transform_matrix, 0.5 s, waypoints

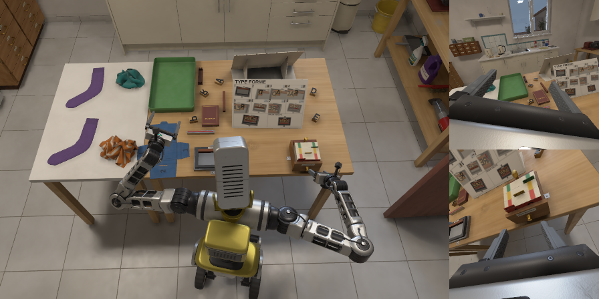R 392 -372 159, 67 33 -67, 21 -94 -25, 67. L 367 364 448, 100 1 -7, -2 -94 -33, 110. Base. Camera -467 -72 1651, 51 10 -85, 19 -98 0
right matrix: 0.716 0.210 0.666 0.392 -0.026 -0.945 0.326 -0.372 0.697 -0.251 -0.671 0.159; gripper: 0.067
left matrix: 0.068 -0.016 0.998 0.367 -0.332 -0.943 0.008 0.364 0.941 -0.332 -0.070 0.448; gripper: 0.110
base: 0.000 0.000 0.000

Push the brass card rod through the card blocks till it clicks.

right matrix: 0.717 0.211 0.664 0.390 -0.028 -0.943 0.330 -0.373 0.697 -0.255 -0.670 0.165; gripper: 0.070
left matrix: 0.068 -0.016 0.998 0.367 -0.332 -0.943 0.007 0.364 0.941 -0.332 -0.070 0.448
